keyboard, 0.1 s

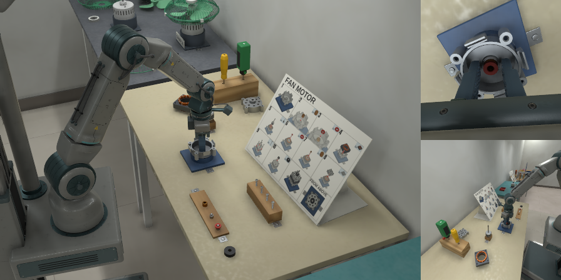R -38 1056 1415, 0 100 0, 7 0 -100, 28. Base. Camera 1112, -1 59 81, 100 1 0

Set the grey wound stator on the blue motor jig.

> r3
